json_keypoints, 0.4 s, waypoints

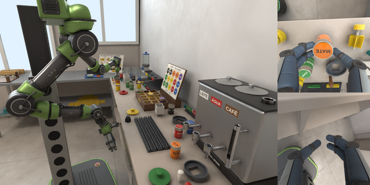R 175 -303 741, 14 -61 -78, -50 -72 48, 12, tips 0 -15 146, 12 14 147, -12 14 147. L 587 679 875, 0 0 -100, 38 92 0, 40, tips 0 28 145, 12 -29 147, -12 -28 146. Base. Camera -63 -1052 1358, 45 83 -34, 88 -47 0
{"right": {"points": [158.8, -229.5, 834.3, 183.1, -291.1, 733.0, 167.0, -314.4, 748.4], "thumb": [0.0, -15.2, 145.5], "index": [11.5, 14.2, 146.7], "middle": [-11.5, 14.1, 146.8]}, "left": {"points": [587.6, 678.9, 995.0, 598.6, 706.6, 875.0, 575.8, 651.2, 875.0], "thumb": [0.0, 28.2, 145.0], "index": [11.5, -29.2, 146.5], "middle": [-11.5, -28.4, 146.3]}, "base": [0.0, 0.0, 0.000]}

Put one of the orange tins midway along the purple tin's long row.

{"right": {"points": [158.5, -229.7, 834.4, 182.8, -291.4, 733.1, 166.9, -314.4, 748.3], "thumb": [0.0, -14.7, 145.0], "index": [11.5, 13.5, 146.6], "middle": [-11.5, 14.0, 146.9]}, "left": {"points": [598.5, 631.3, 1065.4, 607.7, 651.7, 945.4, 589.1, 611.0, 945.4], "thumb": [0.0, 13.5, 141.1], "index": [11.5, -15.3, 143.5], "middle": [-11.5, -15.6, 143.3]}}
